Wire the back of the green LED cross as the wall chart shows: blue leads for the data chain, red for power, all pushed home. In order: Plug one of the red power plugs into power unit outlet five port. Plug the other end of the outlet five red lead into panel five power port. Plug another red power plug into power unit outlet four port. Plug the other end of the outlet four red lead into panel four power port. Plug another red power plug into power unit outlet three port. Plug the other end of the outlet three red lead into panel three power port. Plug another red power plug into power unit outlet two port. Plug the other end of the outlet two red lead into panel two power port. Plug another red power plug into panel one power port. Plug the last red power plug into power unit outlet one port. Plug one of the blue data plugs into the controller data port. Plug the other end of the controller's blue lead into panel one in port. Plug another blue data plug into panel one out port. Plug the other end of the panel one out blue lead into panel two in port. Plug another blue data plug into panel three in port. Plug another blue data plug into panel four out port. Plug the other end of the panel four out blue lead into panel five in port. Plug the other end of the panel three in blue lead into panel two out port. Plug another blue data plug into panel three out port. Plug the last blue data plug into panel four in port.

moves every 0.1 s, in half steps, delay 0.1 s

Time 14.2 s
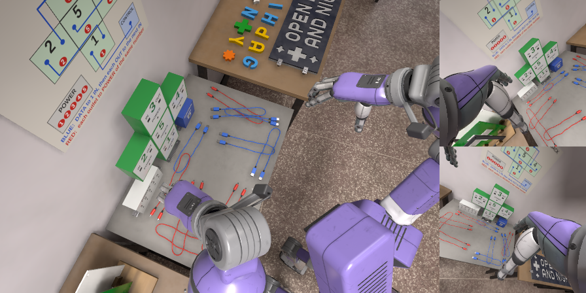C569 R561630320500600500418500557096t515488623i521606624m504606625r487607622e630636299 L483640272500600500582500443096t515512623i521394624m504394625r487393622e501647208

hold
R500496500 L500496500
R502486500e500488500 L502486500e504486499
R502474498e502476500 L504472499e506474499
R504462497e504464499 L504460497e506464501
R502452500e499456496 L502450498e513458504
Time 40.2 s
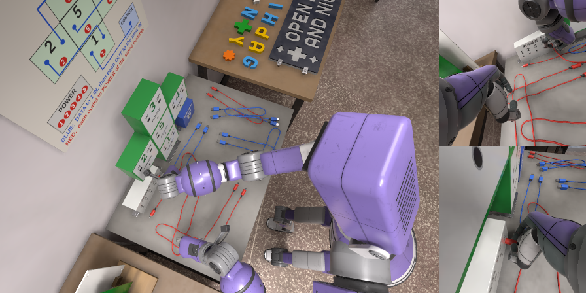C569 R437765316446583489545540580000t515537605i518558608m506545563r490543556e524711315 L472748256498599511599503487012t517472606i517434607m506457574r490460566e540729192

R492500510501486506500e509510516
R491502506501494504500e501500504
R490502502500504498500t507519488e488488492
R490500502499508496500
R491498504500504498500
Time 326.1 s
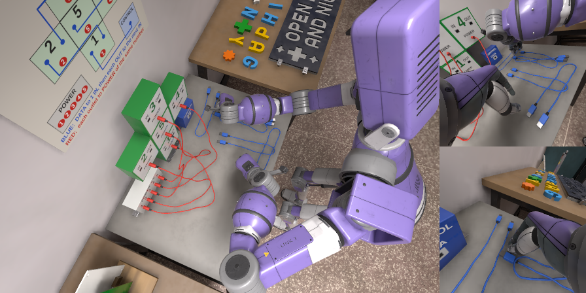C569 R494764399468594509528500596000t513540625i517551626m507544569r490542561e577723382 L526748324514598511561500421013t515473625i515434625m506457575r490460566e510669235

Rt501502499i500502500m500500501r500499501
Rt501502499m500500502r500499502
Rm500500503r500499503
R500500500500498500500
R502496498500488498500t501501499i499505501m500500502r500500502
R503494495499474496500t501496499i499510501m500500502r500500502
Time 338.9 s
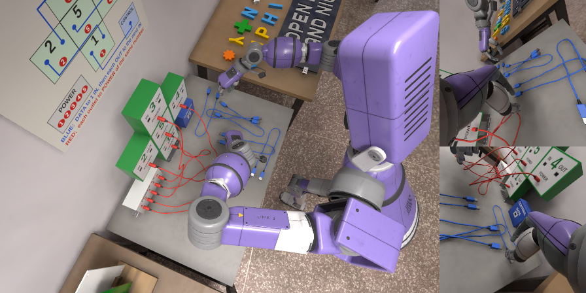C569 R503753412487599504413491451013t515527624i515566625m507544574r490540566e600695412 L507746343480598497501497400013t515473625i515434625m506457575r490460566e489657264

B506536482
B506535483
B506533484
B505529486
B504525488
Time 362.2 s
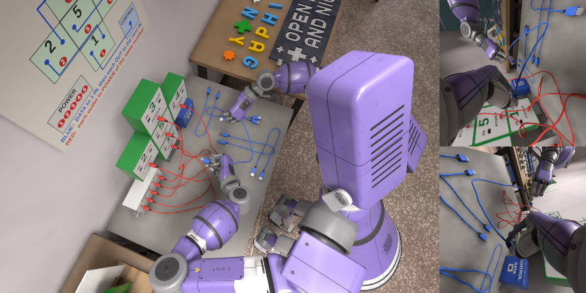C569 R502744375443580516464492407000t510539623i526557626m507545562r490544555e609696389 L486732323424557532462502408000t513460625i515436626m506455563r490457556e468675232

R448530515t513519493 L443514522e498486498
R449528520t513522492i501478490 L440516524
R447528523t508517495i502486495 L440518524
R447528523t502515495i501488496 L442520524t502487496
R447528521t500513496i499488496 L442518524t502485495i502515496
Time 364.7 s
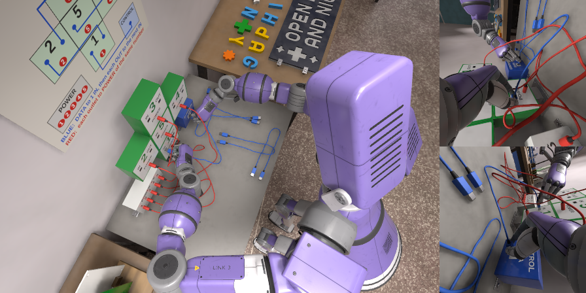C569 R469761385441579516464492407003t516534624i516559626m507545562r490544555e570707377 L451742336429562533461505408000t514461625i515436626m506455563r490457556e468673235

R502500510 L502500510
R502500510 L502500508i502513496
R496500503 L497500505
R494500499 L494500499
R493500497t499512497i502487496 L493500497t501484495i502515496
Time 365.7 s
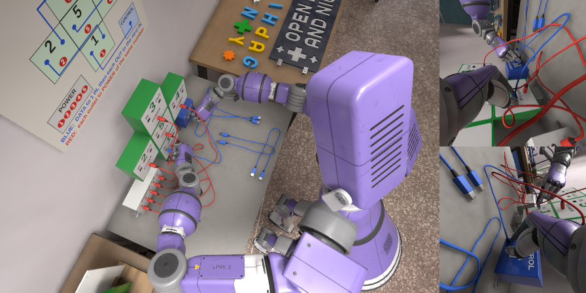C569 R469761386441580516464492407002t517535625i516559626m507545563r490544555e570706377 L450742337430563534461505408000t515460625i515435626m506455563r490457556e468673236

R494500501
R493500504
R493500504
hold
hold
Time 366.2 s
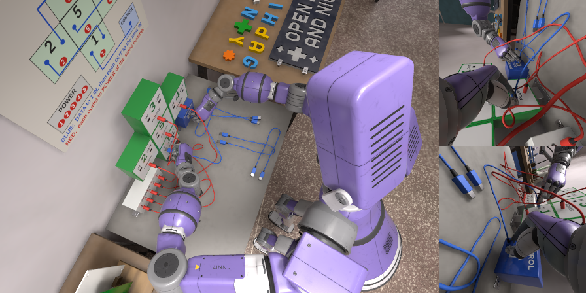C569 R469761386442580516464492407002t517536624i516559626m507545563r490544555e569706377 L450742337429562533461505408000t515460625i515436626m506455563r490457556e468673236

R504502499
R513502495e522500510
R511502494
R505500497t499515495i503482493
Rt500509497i502487496m500500499
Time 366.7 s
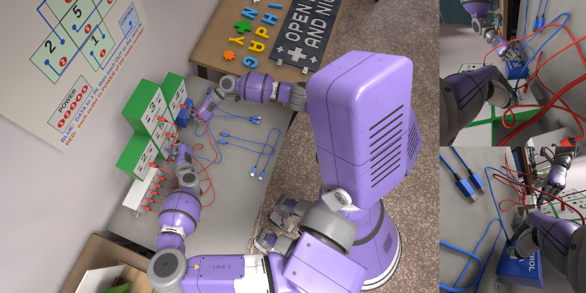C569 R471761385441579516464492407002t514536624i516559626m507545563r490544555e572706378 L450742337430563534461505408000t515460625i515436626m506455563r490457556e468673236

Rt501510497
Rt503511497
Ri502488496
R494500501498500498500
R488500502
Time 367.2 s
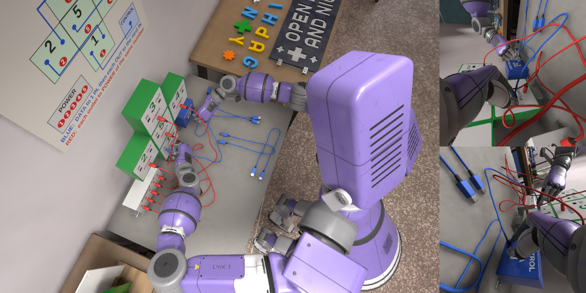C569 R471761385441579516464492407003t513534624i516559626m507545562r490544555e572706378 L450742337430563534461505408000t515460625i515436626m506455563r490457556e468673236

R489500504
R493500504
R494500499t502513496i502488496m500500501
R491500496t502516495i502486495
R491500496t502518494i502484494
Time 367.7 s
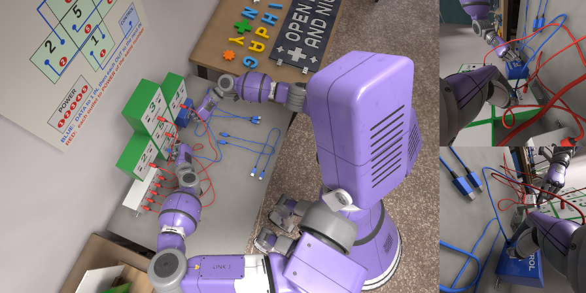C569 R469761386442580515464491407003t514534625i516558626m507545562r490544555e569706377 L450742337429562533461505408000t515460625i515436626m506455563r490457556e468673236

R491500498t502520493i503482493
R494500501t501523492i503480492
R495500507t501524491i504479491
R496498509
R496498509t501523491i504478491
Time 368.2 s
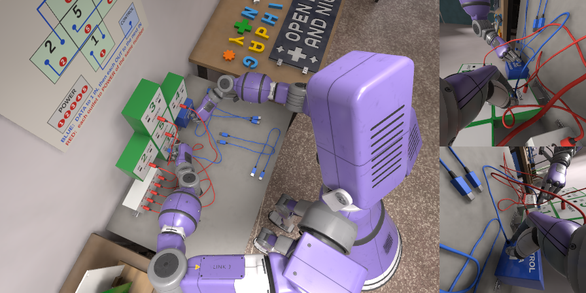C569 R469761385442580515464491407002t515534625i516558626m507545563r490544555e569706377 L450742337429562533461505408000t515460625i515436626m506455563r490457556e468673236

R493500506
R490500500
R489500498
R489500498
hold
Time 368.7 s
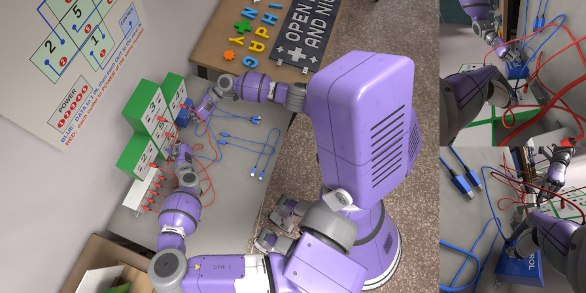C569 R469761386442580515464491407002t515534625i520558626m507545563r490544555e568706377 L450742337429562533461505408000t515460625i515436626m506455563r490457556e468673236

hold
R488500500t503523491i500479491
R486500501
R486498501
Lt502479491i504522492
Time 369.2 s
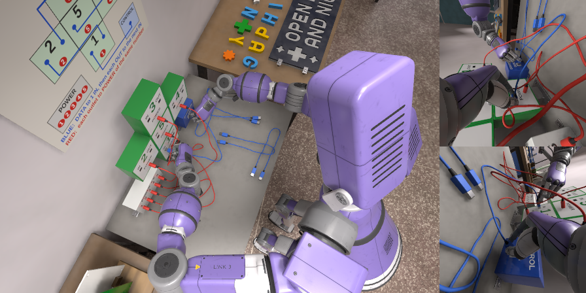C569 R469762386442580515464491407002t517534625i521557626m507545563r490544555e568705376 L450742337429562533461505408000t515460625i515436626m506455563r490457556e468673236

Lt501486495i502515495
Lt501488496i502513496
R490500500
R499500496
R507500494 Lt501486495i502515496
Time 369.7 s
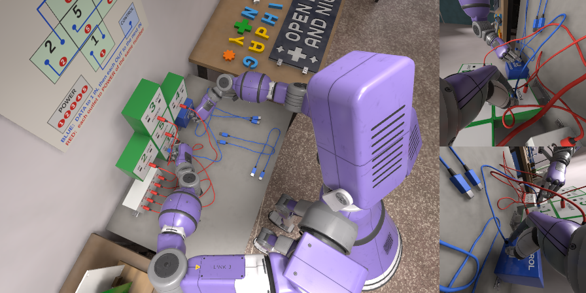C569 R469761386442580515464491407002t517534625i521557626m507545563r490544555e568705376 L450742337429562533461505408000t515460625i515435626m506455563r490457556e468673236

R507502494t503523491 Lt502484494i503517495
Rt505520493i498481492 Lt502482493i503519494
Rt507514496i497487495m500500499 Lt502480492i504521493
Rt507511497i499489496 Lt502478491i504523492
Rt504513496i501490497 Lt502476490i504525491
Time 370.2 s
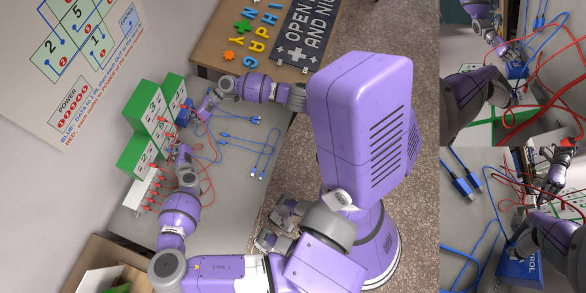C569 R470761385442580515464491407003t516534624i516559626m507545563r490544555e570706377 L450742337429563533461505408000t515460625i515435626m506455563r490457556e468673236

hold
Rt499513496
hold
R500500502500502498500
R504500507499502496500
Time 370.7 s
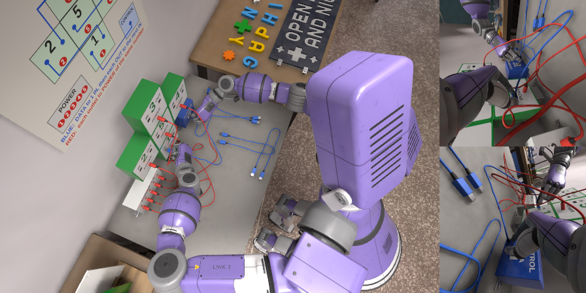C569 R470761385442580515464491407003t518535624i515560626m507545562r490544555e570706377 L450742337429562533461505408000t515459625i516436626m506455563r490457556e468673236

R505498513499502494500
R502500512t499511497i502488496m500500501
R497500507
R494500499
R495500495 L498500500
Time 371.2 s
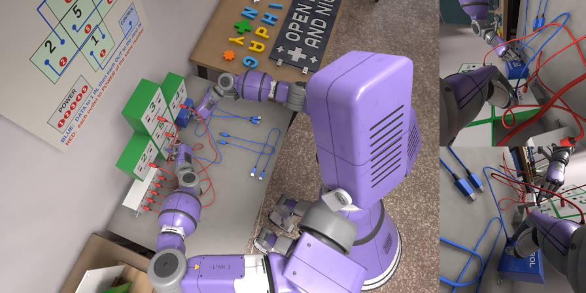C569 R470761387445582515462492408003t517534625i516559626m507545563r490544555e569705377 L450742337429562533461505408000t515459625i516436626m506455563r490457556e468673236

R494500493
hold
R498500502t499513496
R500502508t498515495i502487495
R500502510t499517494i503484494
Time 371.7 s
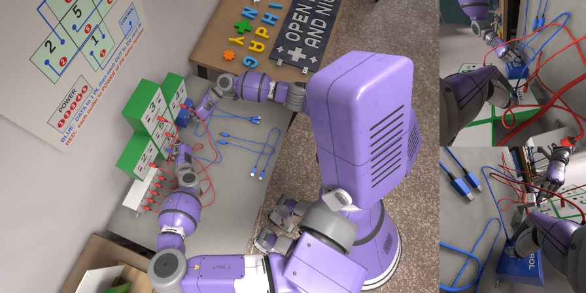C569 R470761386445582515462492408003t517534625i516559626m507545563r490544555e569705377 L450742337429562533461505408000t515459625i516436626m506455563r490457556e468673236

Rt500519493i503482493
R495498503t501521492i503480492
R492498500t502523491i504478491
R492500500
Rt501523491 Lt502480492i502521493
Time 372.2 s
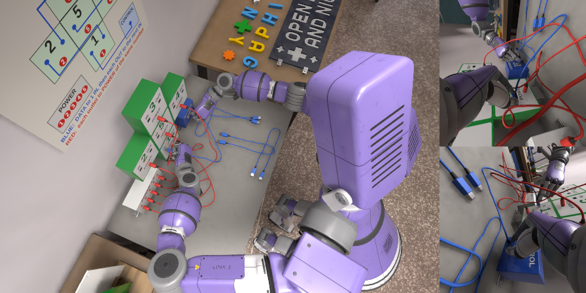C569 R470761387445582515462492408002t516535624i516559626m507545563r490544555e568705377 L450742337429562533461505408000t515459625i516436626m506455563r490457556e468673236

Lt501485495i501516495
Lt501483494i502518494
Lt502480492i504521493
R498500500 Lt502477491i504524492
R505500497 Lt503476490i504525491
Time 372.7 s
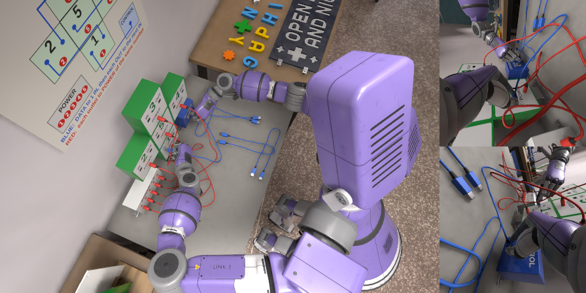C569 R469761387445582515462492408002t516535624i518559626m507545563r490544555e568705377 L450742337429562533461505408000t515460625i516436626m506455563r490457556e468673236

R511500494
R511502496t502518494i502481493
Rt503512497i500487496m500500499 Lt502476490
Rt504511497i500489496
hold
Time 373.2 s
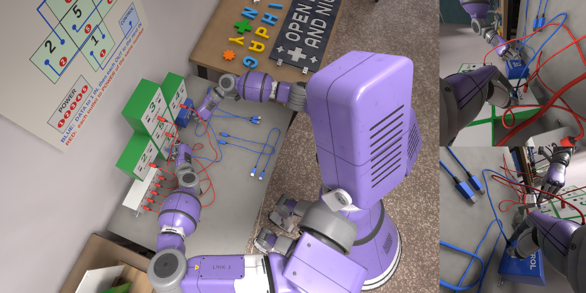C569 R471761386445582516462492408002t513535624i518559626m507545563r490544555e571706378 L450742337429562533461505408000t516460625i518436626m506455563r490457556e468673236

hold
hold
R496496501500500502500
R492492500
R492494502500500502500
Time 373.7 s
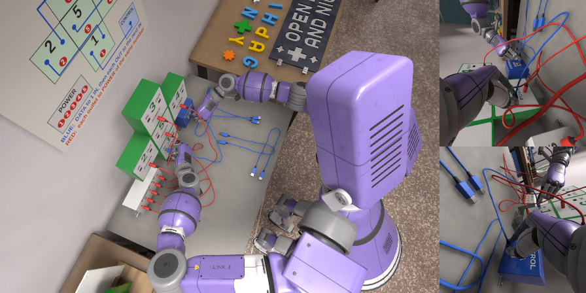C569 R471761386444582516462492408003t515534625i517559626m507545562r490544555e571706378 L450742337429562533461505408000t516460625i518436626m506455563r490457556e468673236

R495498503
R496502501
R495500495
R494500493
R495500495
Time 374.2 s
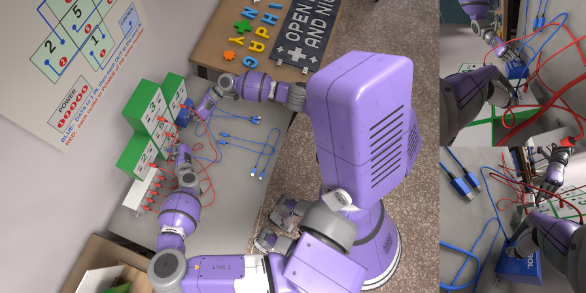C569 R469760386443581516462491408003t515534625i517559626m507545562r490544555e570706377 L450742337429562533461505408000t516460625i518436626m506455563r490457556e468673236

R498500500
R501500506
R502502510 Lt501482493i500518493
R500502508 Lt501480492i501521492
R496500503 Lt502478491i502523492
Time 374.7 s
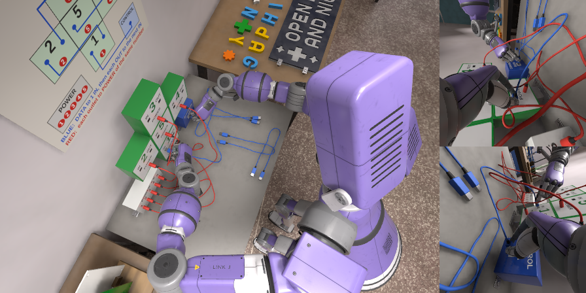C569 R469760386443581516462491408003t516534625i517559626m507545562r490544555e569706377 L450742337429562533461505408000t516460625i517436626m506455563r490457556e468673236

R494500499 Lt503476490i504525491
Rt502514495i501487496m499500501 Lt502476490
Rt502517494i502485495 Lt502479491i502522492
Rt502519493i502483494 Lt501485495i500515495
Rt502520493i503480493 Lt501483494i500517494
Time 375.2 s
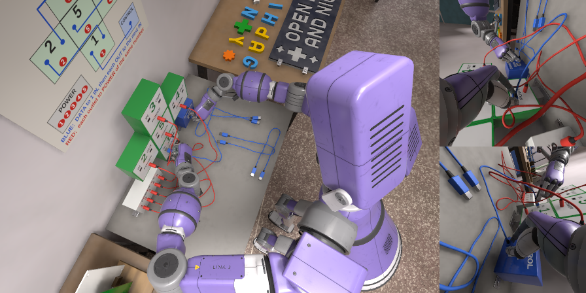C569 R469761386444581516462491408002t516535624i516560626m506545563r490544555e568705377 L450742337429562533461505408000t516460625i517436626m506455563r490457556e468673236

Rt502522492i503478491 Lt501481493i502520494
Rt503526489i504473488 Lt502475490i503524491
R496502501502502502500t503531485i503468483 L494500499501506496500t504466483i506533485
R494502499503502504500t503532485i502467483 L489500498505512493500i507534484
R489502506503500504500 L484500499503510495500t504466483
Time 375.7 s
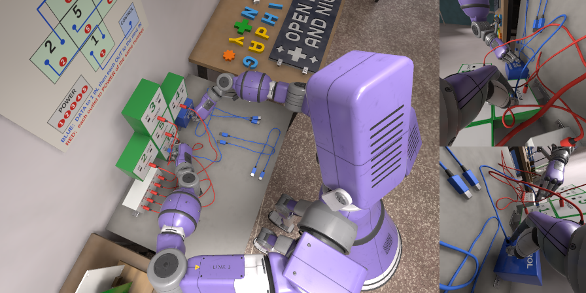C569 R468760386443581516462492408001t516536624i517559626m506545563r490544555e568706377 L450742337431563535459505409000t515460625i515436626m506455563r490457556e468673235

R484502509502496502500t504532485 L478500504502506500500
R480500512 L473500508500504502500
R480500512500496500500 L473502506500506500500
R481500516500492502500 L470500504500508502500
R481500516500490502500 L470500504500508502500
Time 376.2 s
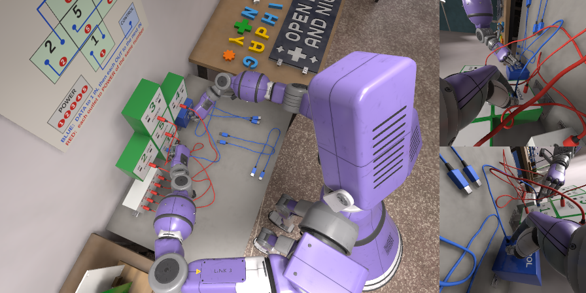C569 R467761387442580515465492407001t517536624i517559626m506545563r490544555e564704375 L449742337435564541452508412000t516459625i515436626m506455563r490457556e468674233

R484500509500498502500 L473500508500500502500
R485496505502510502500 L473498509502490502500
R485498505502516500500 L476500513502484502500
R482500504500514500500 L476502513500484500500
R485502507500504502500 L475504509500494502500
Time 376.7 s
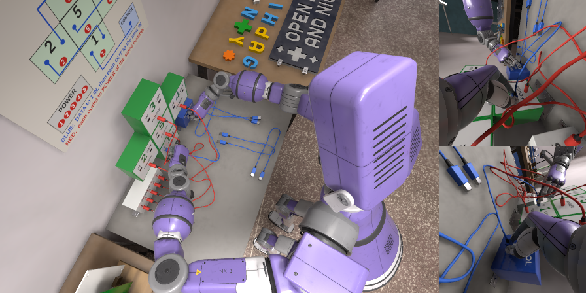C569 R466761388443580516464493407001t518536624i517559626m506545563r490544555e563704375 L448742337435564541453508412000t517458625i515436626m506455563r490457556e468674233

R486504509501496504500 L478506504500504502500
R486502509500494502500 L478504502
R486500509500498502500
hold
hold
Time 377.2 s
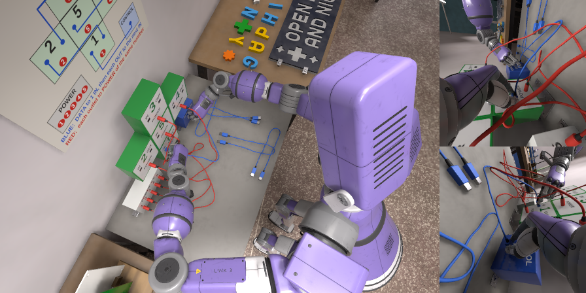C569 R466761388442580515466493406001t518536624i517559626m506545563r490544555e562704374 L447742338435564541452508413000t517458625i515435626m506455563r490457556e468674234

R495500503500506502500e514500509 L492502502500494502500
R501500496500510502500 L504502499500492502500e499496504
R501500496 L504502501500492500500
hold
Lt503469485i506532486
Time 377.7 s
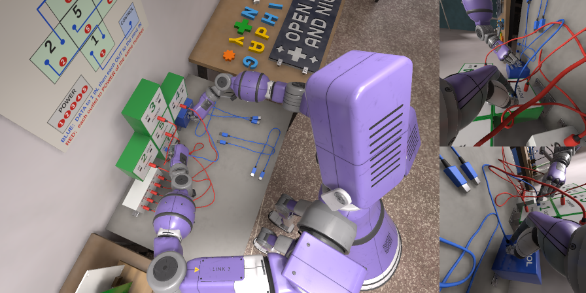C569 R466761387442580517462492408001t516536624i517559626m506545563r490544555e566705376 L448742338433564538456508411000t515459625i515436626m506455563r490457556e468673234

L500502500t502476490i504525491m500500499
Lt502483494i503519494
hold
Rt502517494i502482493 Lt502485495i503517495m500500501
Rt501500500i500499500 Lt501496497i502509497m500500502r500502504
Rt500499500i500501500 Lt501508499i501501499m500501506r500500507
R500500500t500499500i500502500 Lt501512499i500498499m500501507r500502509
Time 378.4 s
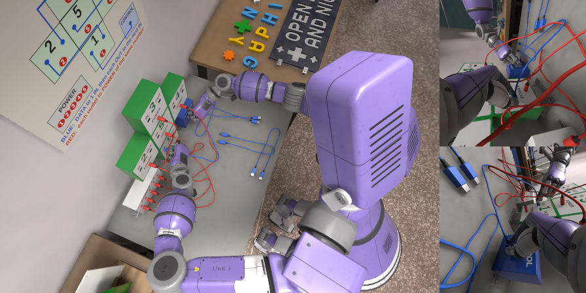C569 R466761387442580517462492408004t516534625i516560626m506545563r490544555e566705376 L448742338433564538456508410001t515461625i515435626m506455563r490458558e468673234

Rt500499499i500502499 Lt500513500r500502507
Rt500498500i500503500 Lt500508500m500500503r500502504
Rt499493499i499507499m500498503r500498504 Lt500503500m500500502
Rt499494500i499505500m500499503r500499505 Lm500500502
Rt499496500m500499507r500499505 Lm500500502
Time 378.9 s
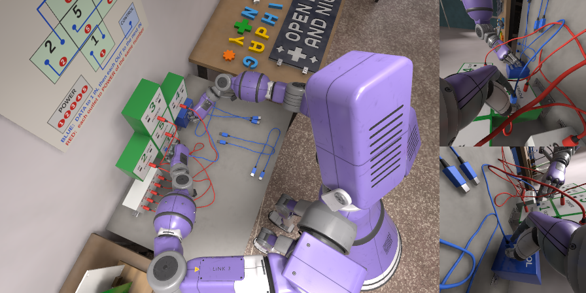C569 R466761387442580517462492408011t516529624i516566626m506544565r490542557e566705376 L448742337433564538456508410014t515473624i515433625m507457570r490460566e468673234

Ri499500500m500501505r500499506 Lm500500502
R506494499m500500504 L507496496500500502500i499501500m500500502
R517486494500500498500t500501500m500500502r500499504 L519490492500496508500m500500502
R533476489500498498500m500500502r500499502 L536482487498492513500
R547470482i500499500m500500502 L551478481498492513500i500502500
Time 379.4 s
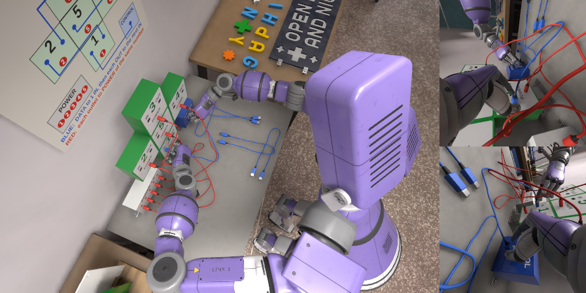C569 R469759386443580517462493408013t515527624i515567626m506543571r490541565e569705378 L450741336430562537458506410013t515473624i515433625m507457573r490460566e468673234

R563468477498498500500m500500502 L567476476498494511500i500501500
R576472470m500500502 L578476470499496506500e500490490
R583476467m500500502 L585478465e502496489
R589478464 L589478464500498502500e500500490
R585480468497506496500 L583482467e502508498
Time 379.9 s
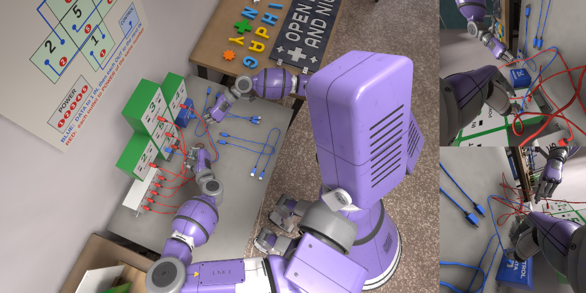C569 R487752379443580517462492408013t515527624i515567626m506543573r490540566e590704385 L469735329425558534461503408013t515473624i515434625m507457573r490460566e468670231

R578482480496516491500 L569486476e501508504
R568488492493530483500 L549494488
R556494505487542478500 L533502500
R549498512485550476500 L524506505500502498500
R546498517483554477500 L520506508
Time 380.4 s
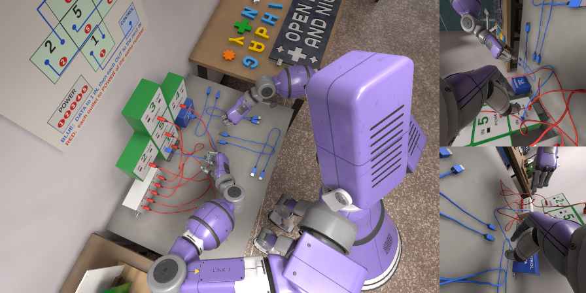C569 R506749377458588524440493420013t515527624i515567626m506543574r490540566e610695389 L484732325425557533461503408013t515473624i515434625m507457573r490460566e468673232

R549498519479556478500 L517506505
R551502520475554478500 L513504504
R551506520474554483500
R549508521474554485500 L498502498
R549510521475554487500 L493500495
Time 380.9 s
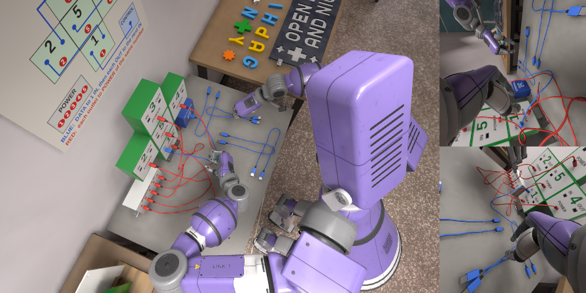C569 R520750382487597518409495460013t515527624i515567626m506543574r490540566e619689389 L487733326426558534461503408013t515473624i515434625m507457573r490460566e468675235

R551512522473554489500 L493500495498500500500
R551516520473554495500 L493500497
R551524522473554497500 L495500497
R542528518479544498500
R531528512485532499500 L498498498
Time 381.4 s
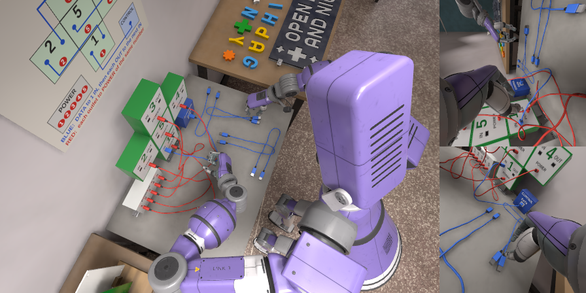C569 R534754387497600498400498508013t515527624i515567626m506543574r490540566e629682388 L485734325426558533461502408013t515473624i515434625m507457573r490460566e468674233

R520520508492518500500
R509510504496508501500
R502502502
hold
hold
R504522497
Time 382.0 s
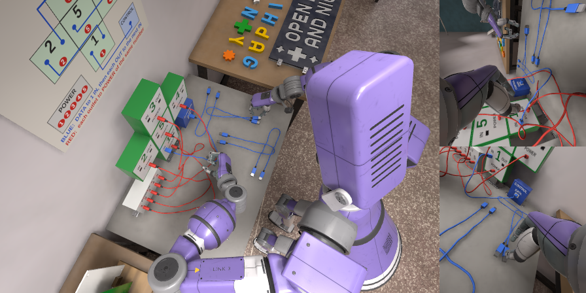C569 R537758388497600493402498520013t515527624i515567626m506543574r490540566e631680388 L485733325426558533461502408013t515473624i515434625m507457573r490460566e468674233

R507544496
R502546498e491524498
R494536499
R488524500
R490518502 L500500500
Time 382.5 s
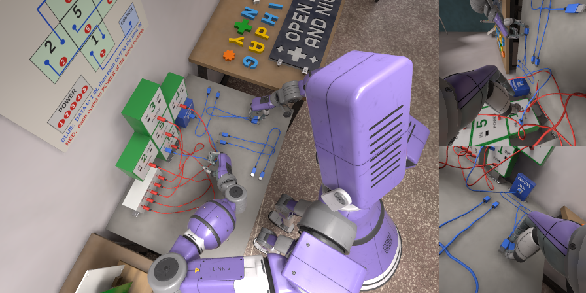C569 R538766387497600493402498519013t515527624i515567626m506543574r490540566e630685387 L485733325426558533461502408013t515473624i515434625m507457573r490460566e468674233

R504512499
R516510499
R509508504
R494504511
R494500522
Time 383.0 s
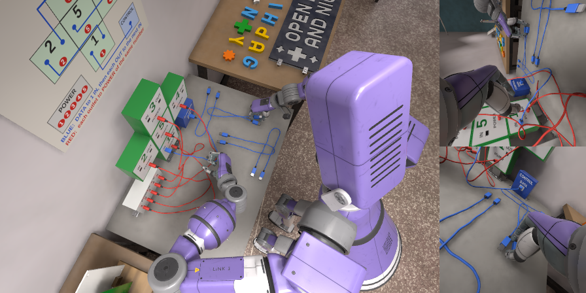C569 R538769388497600493402498520013t515527624i515567626m506543574r490540566e630687386 L485733325426558533461502408013t515473624i515434625m507457573r490460566e468674233

R502500532
R506498540
R506496538
R504482528
R504466518
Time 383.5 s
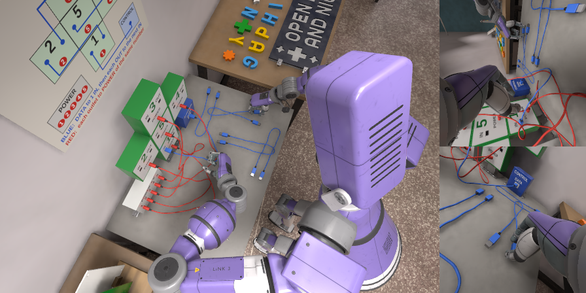C569 R538769395497600493402498519013t515527624i515567626m506543574r490540566e628686387 L485733325426558533461502408013t515473624i515434625m507457573r490460566e468674233

R502450508
R500448502
R500466500
hold
hold
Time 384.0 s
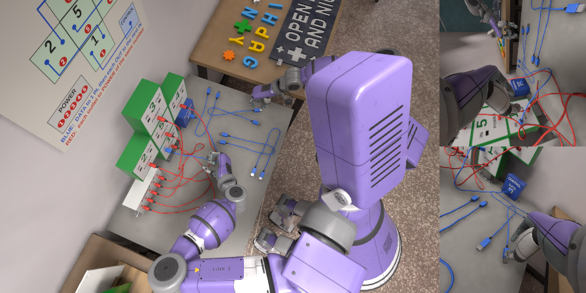C569 R539759398497600493402498520013t515527624i515567626m506543574r490540566e631679389 L485733325426558533461502408013t515473624i515434625m507457573r490460566e468674233

hold
R493498495507502505500 L504504501495488497500
R487496488518504509500 L509508502488476492500e501504555
R480496482527506513500 L513512505481464487500e501506577
R475496478532508516500e511540482 L514512507479458486500e507512586
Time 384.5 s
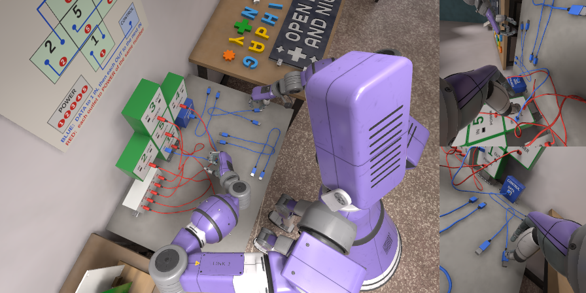C569 R537758396493600501402493521013t515527624i515567626m506543574r490540566e631679388 L486735324425562521471498404013t515473624i515434625m507457574r490460566e468675238

R475496478534510518500e511560473 L517516505478454484500e513520583
R473494479536512517500 L517516503480452482500e517522576
R471494479536514517500 L515516503482450479500e519524565
R471496479536516517500 L513518505483450479500e522526557
R471496479536518515500 L513518504485450476500e522526547
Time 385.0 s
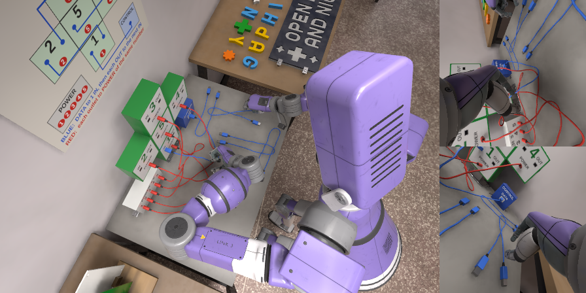C569 R529756392480592533408471526013t515527624i515567626m506543574r490540566e633694381 L490740324437574478512482402013t515473624i515434625m507457574r490460566e471679258

R471496479538518515500 L511516502487450476500
R471498477538520515500 L509518502491448475500
R471498477536522515500 L509518502493446475500
R469498478534522516500 L508518500495448475500
R471498479533520514500e456562435 L508518498495452476500e508512511
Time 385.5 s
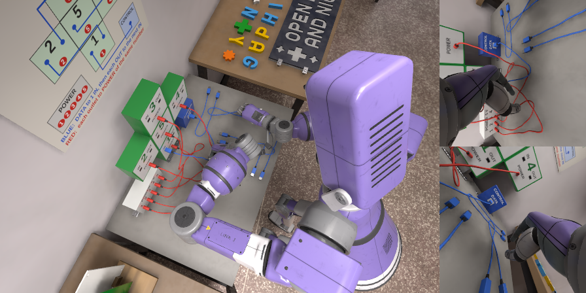C569 R522755387477574563418450529013t515527624i515567626m506543574r490540566e628719363 L494744323473581449549466420013t515473624i515434625m507457574r490460566e476687266

R476498484526516509500 L505514497498462482500e500494508
R484498491518512507500 L502508500500474488500e499492504
R491500496 L500504500501486494500
R498500498504502501500 L500500500500494498500
hold
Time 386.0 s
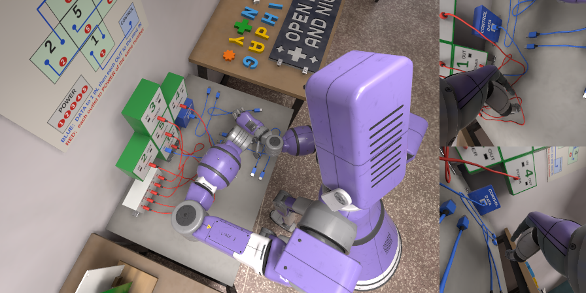C569 R517754385480561577425440529013t515527624i515567626m506543574r490540566e620729352 L496747323497583444563458435013t515473624i515434625m507457574r490460566e477688268

R500500500500500500500
R500500500
B499496494
B496488482
B494480468
B492474458
